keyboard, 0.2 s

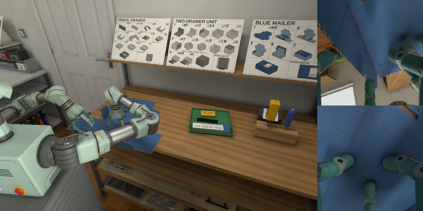R -271 722 902, 0 100 1, -38 1 -92, 49, tips 0 -36 146, 26 15 145, -27 15 145. L -420 647 830, 52 85 -7, 15 -2 99, 63, tips 0 38 146, 36 -23 147, -32 -19 146. Base. Camera 738, -2 53 84, 100 4 0

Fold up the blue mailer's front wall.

R> z9 L> d11 f6 w26 k1 x17 index -1 1 0
